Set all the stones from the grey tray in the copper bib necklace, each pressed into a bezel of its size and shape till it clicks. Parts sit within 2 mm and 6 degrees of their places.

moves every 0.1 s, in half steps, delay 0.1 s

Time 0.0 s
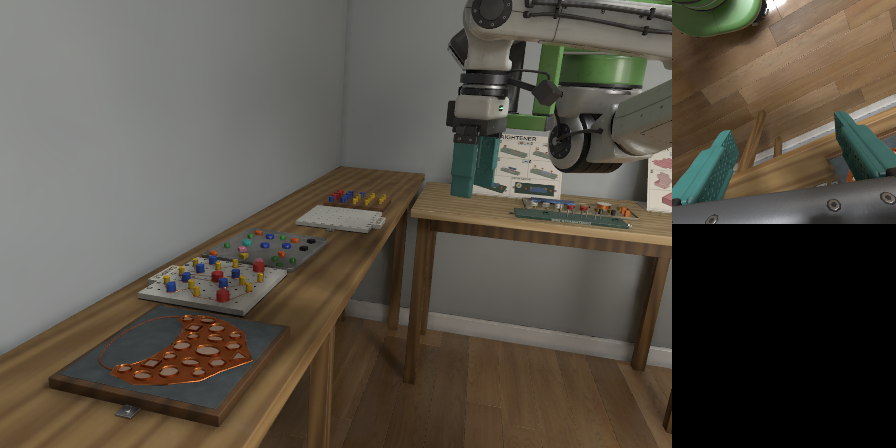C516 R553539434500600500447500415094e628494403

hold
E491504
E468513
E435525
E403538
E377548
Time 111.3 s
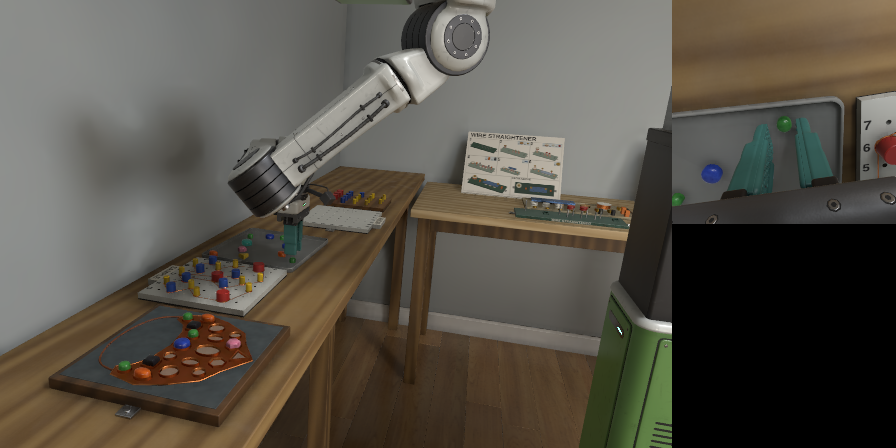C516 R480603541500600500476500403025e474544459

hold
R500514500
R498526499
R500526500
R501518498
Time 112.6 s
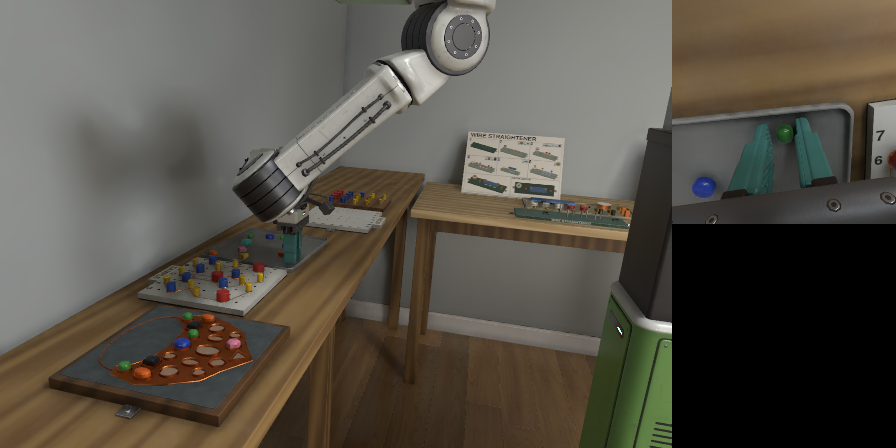C516 R480608541500600500476500403025e476546458

hold
hold
R500490500
R500476500
R496462486500496500500
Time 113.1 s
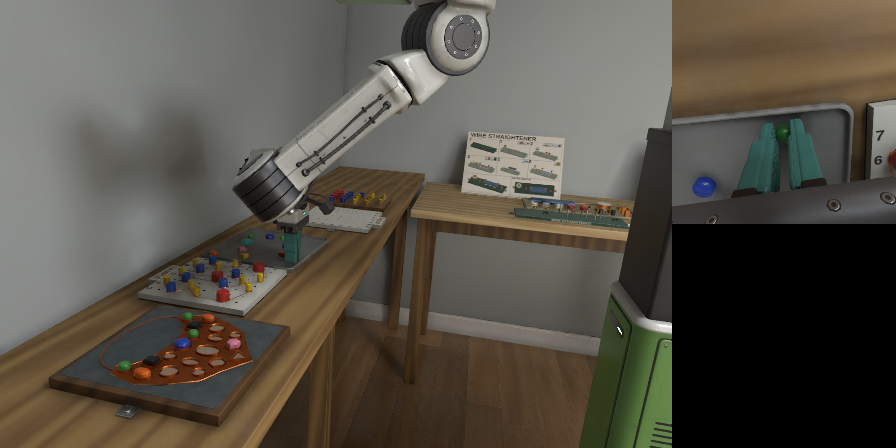C516 R480608541500600500476500403014e476546458

R489454461500486500500e493484462
R482452436500478500500e501482435
R476456415500474500500e513484418
R473466404498472499500e525486408
R471480397498472499500e536488404
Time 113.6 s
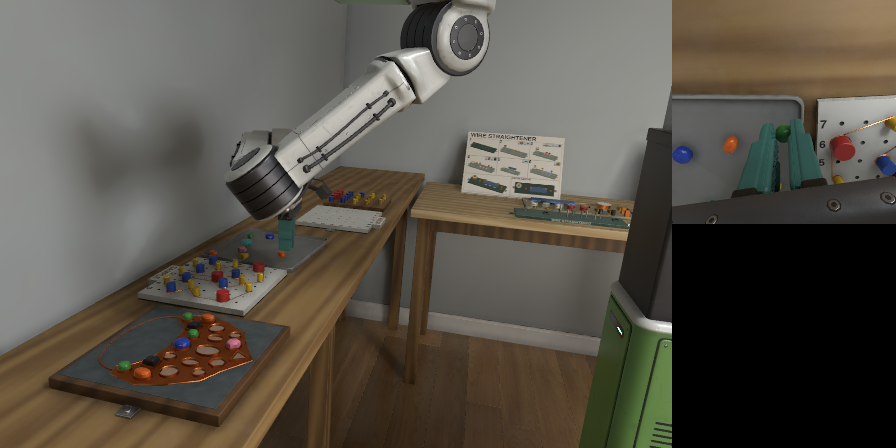C516 R476596529500600501489501401014e476542446

R469490396500470500500e545488404
R470496394500470500500e552486407
R470500394498472499500e554484414
R468500394498472499500
R469500396500472500500
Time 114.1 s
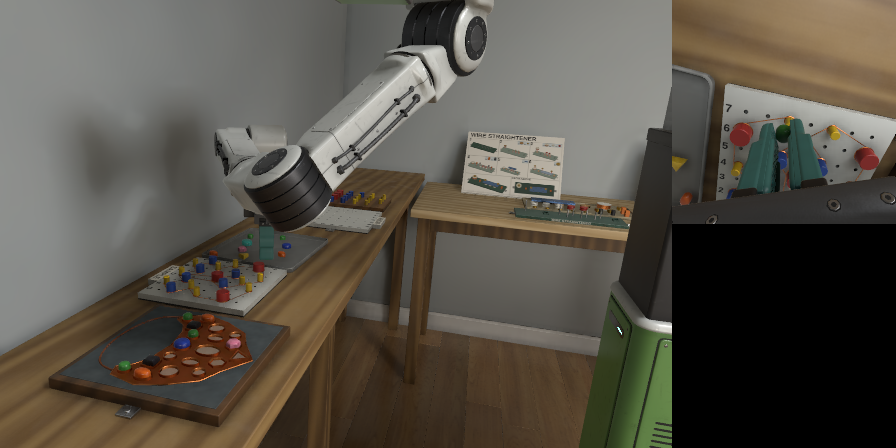C516 R468593501500600501516501401014e488539421

R469500396499472502500
R469500396499470502500
R468500394500470500500e557478447
R469498393500472500500e552476453
R470498394498472499500e550480461
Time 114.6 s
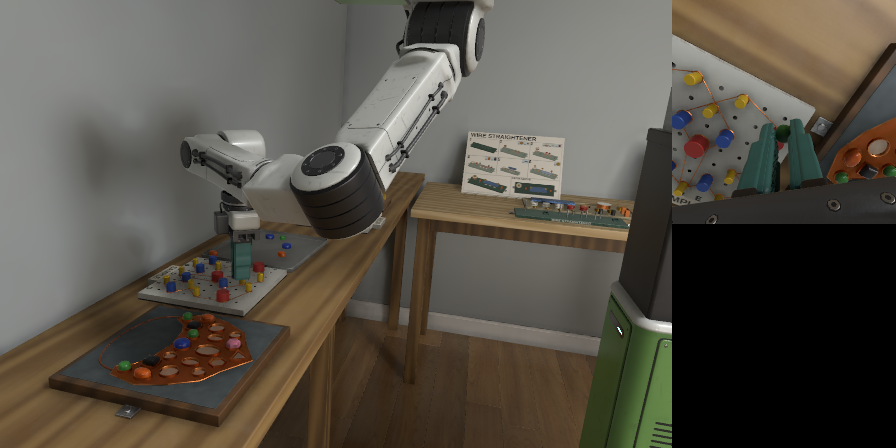C516 R460594473500600501542501409014e505534404

R469500396500470500500e547484467
R469500396500472500500
R469502396499472502500
R469504396499472502500
R471510400500472500500
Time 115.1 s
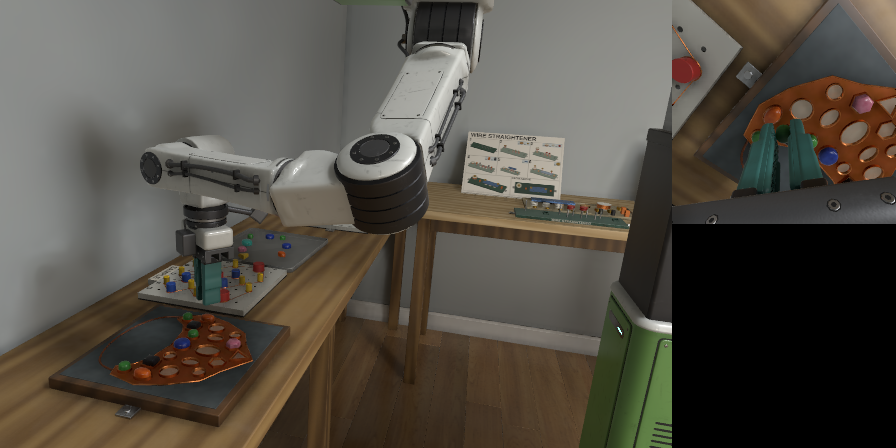C516 R451594445500600500564500423014e517530395

R473516407500474500500e515492492
R477520424497478500500
R483520440499482502500
R491514465500490500500
R496506486500496500500
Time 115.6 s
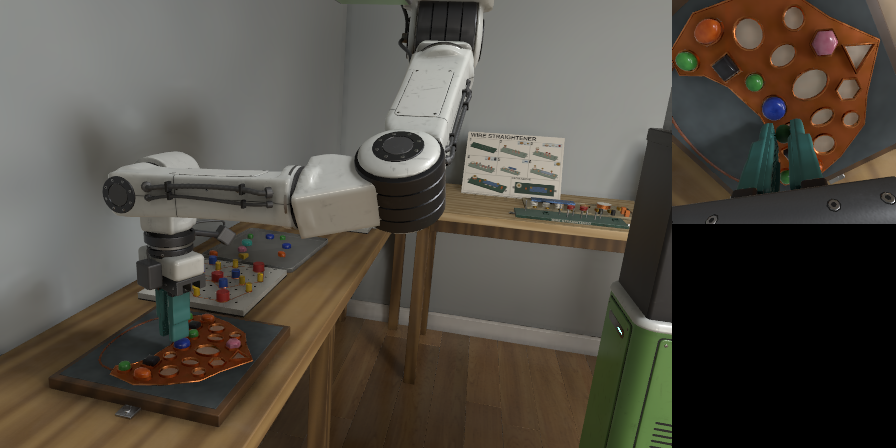C516 R445598423500600500579500439014e522529393

hold
hold
hold
R500510500
R501520498
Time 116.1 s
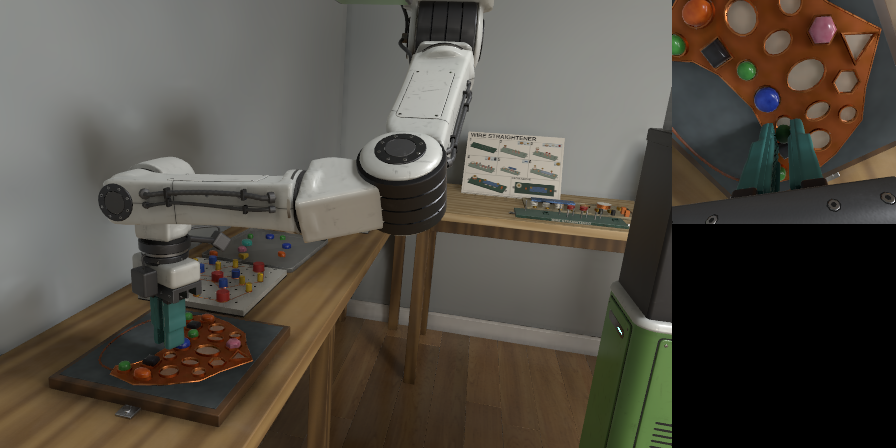C516 R444599421500600500580500441014e522530393

R500522500
R500516500
R500508500
hold
hold
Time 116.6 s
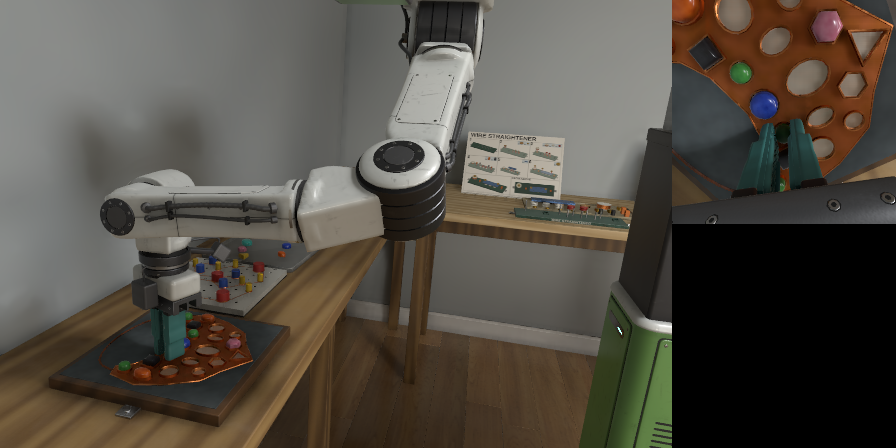C516 R444603421500600500580500440014e522532395

R502500501500500500510
R502500501500500500506
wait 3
R500498500
R500496500
R497490500
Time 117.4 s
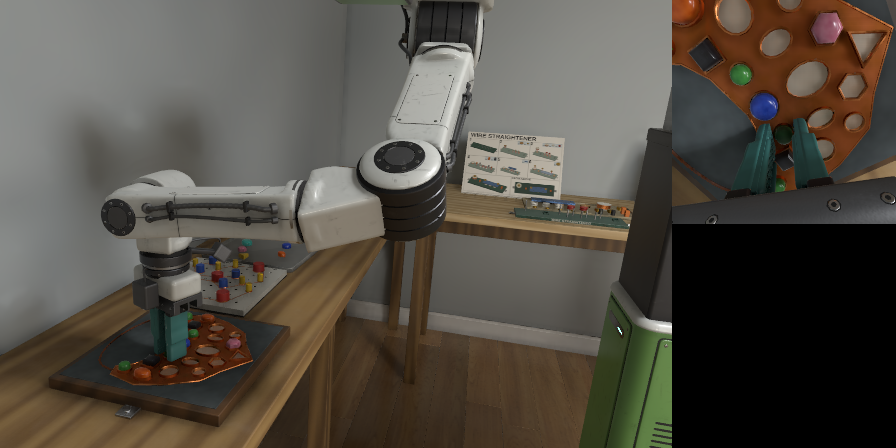C516 R445603421500600500580500440020e522532395

R496484502
R488486508
R481494515
R485504511
R495512503
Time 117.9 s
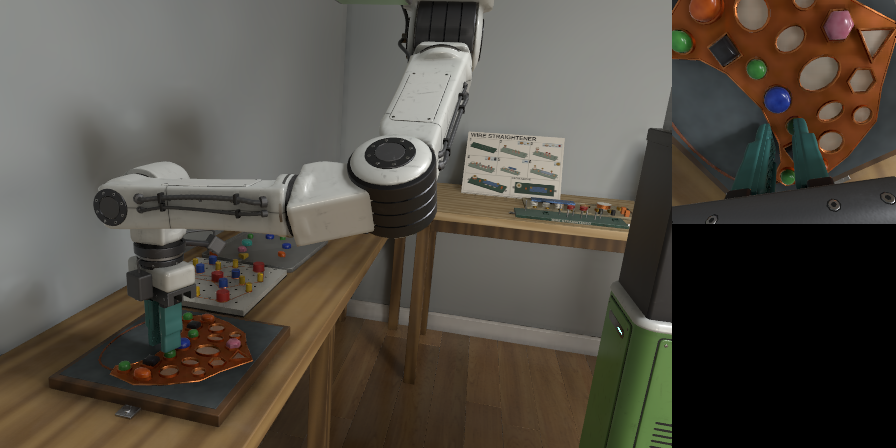C516 R442601423500600500580500440020e519531395

R500516500
R500520500e499502502
hold
hold
R502502501500500500503
